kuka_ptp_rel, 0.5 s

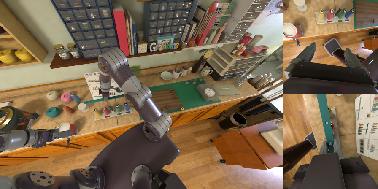R joints -9 50 -13 111 31 26 -83, 497 -65 271, 11 24 -96, 91 -42 0, 21. L joints 25 10 9 125 37 46 83, 360 224 385, 13 -42 -90, -69 -69 22, 94. Torso joints 984. Base. Head -38 56. Camera -2 -43 933, 44 -35 -83, -62 -79 0

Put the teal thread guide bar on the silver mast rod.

R: PTP_REL {A1 -0.09, A2 0.00, A3 -0.01, A4 -0.03, A5 -0.21, A6 0.07, A7 0.30}
R: GRIP(36.1)
